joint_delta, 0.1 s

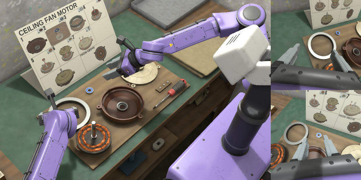R joints 120 48 54 114 54 40 41, 588 -117 992, 64 35 -69, 51 -86 4, 46. L joints 84 58 91 115 47 55 21, 582 133 967, 61 -38 -70, -53 -85 0, 94. Torso joints 731. Base. Camera -27 532 1924, 39 -53 -75, -74 -66 8

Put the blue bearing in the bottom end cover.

R406371516352476518587500 L500501500500501499499500 B500500500
